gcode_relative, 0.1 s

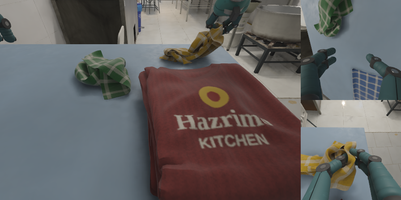R 739 -237 913, 64 -14 -75, -5 -99 14, 0, tips 0 -10 146, 12 4 148, -12 6 147. L 416 254 960, 47 -1 -88, -88 1 -47, 69, tips 0 44 146, 12 -42 147, -12 -42 146. Base. Head 0 40. Camera 193 0 1055, 76 0 -64, 0 -100 0

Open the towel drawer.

T1 G91 G1 X-1.5 Y1.2 Z10.6 A0.0 B0.0 C0.0 S0.5
T2 G91 G1 X0.0 Y0.0 Z0.0 A0.0 B0.0 C0.0 S69.6
